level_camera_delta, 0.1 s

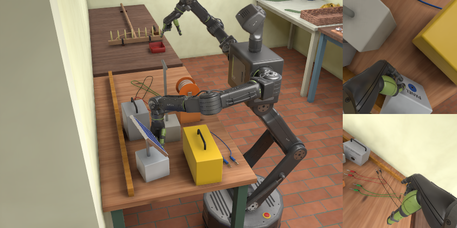R -25 665 1967, 0 100 0, -97 0 -23, 72, tips 15 -12 123, 16 105 124, 6 44 75, -10 40 67, -21 39 59. L -78 998 1286, 3 60 -80, 3 -80 -60, 0, tips 15 -36 125, 16 -58 126, 6 -44 74, -10 -40 66, -22 -39 59. Base. Camera 1891, -2 53 85, 100 3 0

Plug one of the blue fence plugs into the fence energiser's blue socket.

R500500500500500500499t500500500i500500500m500500500r500500500l499500501 L493500502500497500500t499501500i500500499m500500500r500500500l500500500 B500500500
